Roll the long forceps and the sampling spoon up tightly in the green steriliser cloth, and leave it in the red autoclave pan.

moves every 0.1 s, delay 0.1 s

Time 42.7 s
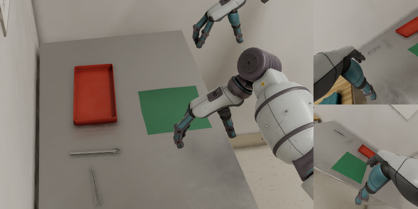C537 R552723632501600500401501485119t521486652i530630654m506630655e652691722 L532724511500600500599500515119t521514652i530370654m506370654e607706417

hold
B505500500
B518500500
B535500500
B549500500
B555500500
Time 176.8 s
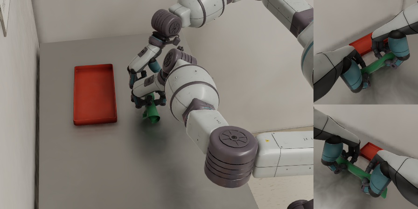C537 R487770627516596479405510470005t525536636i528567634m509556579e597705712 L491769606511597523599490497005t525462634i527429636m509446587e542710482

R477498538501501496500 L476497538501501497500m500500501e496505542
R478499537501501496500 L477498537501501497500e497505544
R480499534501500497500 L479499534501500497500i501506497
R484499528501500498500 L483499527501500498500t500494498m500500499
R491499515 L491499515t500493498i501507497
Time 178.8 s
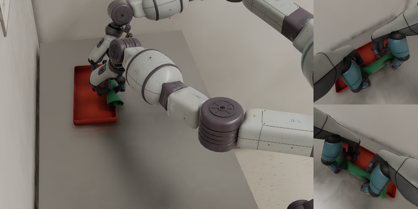C537 R454773645528594481407522472005t525536636i528567634m509556579e571698695 L457772624522594525597478495005t524462634i527430637m509444580e542718517

R475511497499500512500 L475514497499500511500i502509495e500504503
R477510497499500515500 L477510498499500514500t500491497
R481506497498500515500 L480505498499500515500t500492498i502508496m500500499
R485504498498500513500 L485504499499500513500t500491497i502509495
R491502499499500508500 L492504499t500490496i502510494
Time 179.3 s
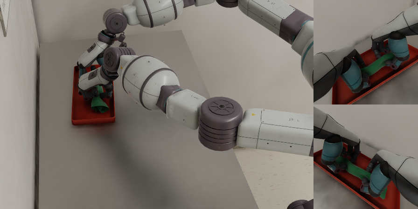C537 R441778644511597479404505471005t526536636i528567634m509556579e567702693 L444777622505597523600495496004t525462633i527429637m509444579e542720519

Lt500489496i502512493
L499504501t500487496i502513493
Lt500486495i503514492
Lt500486495i503515491
L499501500
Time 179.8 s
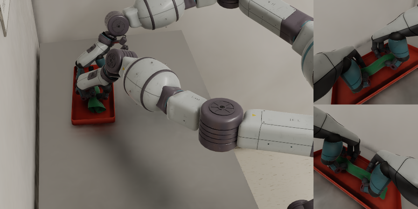C537 R439778644505597478404498472005t526536636i528567634m509556579e568703694 L442777622499597523600502496004t526460633i528429638m509444578e542720518

hold
hold
hold
hold
L500500500
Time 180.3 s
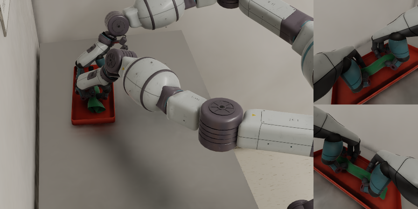C537 R439778643505597478404498472005t526536636i528567634m509556579e568703694 L442777622499597523600502496003t526460633i527429637m509444578e542720519

R500501500
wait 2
Rt500518491 Lm500500501
Rt499512495i500498498m500499503 Lt499493497i502507494m500501504
Rt499502498i499511501m500498509 Lt498503499i499493497m500501507
Rt498494498i497519501m500501510 Lt498510502i498485498m500503510
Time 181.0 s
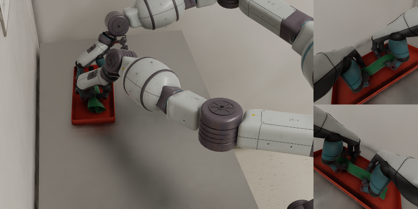C537 R439778643505597478404498472005t526536636i528567634m509555579e568703694 L442777622499597523600501496003t526460633i527429637m509445579e542720519

Rt499491499i498519502m499501509 Lt498512503i498485499m500501510
Ri498511501m499500506 Lt500508501m500500508
Rt500497499i500503501m500499504 L500500500t500502499i500497500
Rt500500499
R500497500i500499500 L500498500
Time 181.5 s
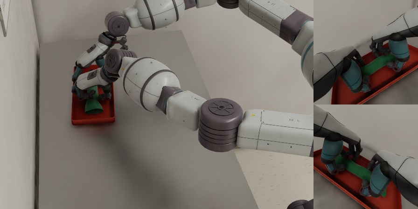C537 R439778643505597478404498471021t524529634i525587635m508554592e568703694 L442777622499597523600502496021t524471634i525413635m509446593e542720518

R500487501500500501500 L500489500500500501500
R501474502t500498500i499502500 L502477498t500502500i499498500
R504461504500500502500t500495500i499505500 L505464496499500502500t500506500i499495500
R507454507t498492505i498508505 L510456493t498509505i498492505e499475486
R514452513t496491510i498509509 L517452490t496509510i498494507e500469477
